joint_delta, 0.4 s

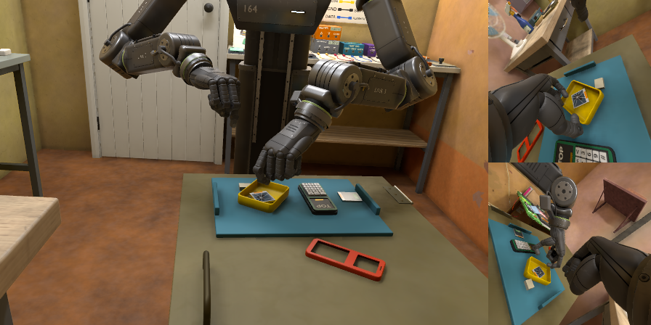R joints 16 37 -40 120 35 -37 -3, 473 -43 130, 40 31 -86, 51 70 49, 0, tips 18 37 68, 15 40 104, 5 36 63, -9 34 56, -19 33 50. L joints 31 24 -45 94 40 -63 -3, 523 52 42, 0 0 -100, -70 71 0, 23, tips 14 -15 91, 14 -64 92, 5 -36 62, -8 -34 55, -18 -33 50. Torso joints 693. Base. Camera 1145 59 331, -92 -10 -38, -13 99 6

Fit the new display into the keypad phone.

R501500500498501500499500t500500500i500500500m500500500r500500500l500500500 L365550593649271416818501t500500500i500501500m500500500r500500500l500500499 B500500500
